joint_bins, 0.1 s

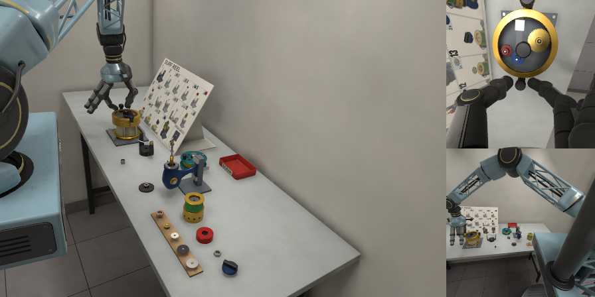R joints -54 59 25 74 -34 52 -99, 394 761 117, 10 1 -100, -99 -14 -10, 26, tips 0 -26 176, 30 125 157, 0 23 178, -30 122 159. Torso joints 581. Camera 199 -487 603, 43 77 -47, 90 -43 11

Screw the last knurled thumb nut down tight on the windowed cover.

128 128 128 128 128 129 128 43 128 128 128 128 128 128 128 128 128 128 128 128 128
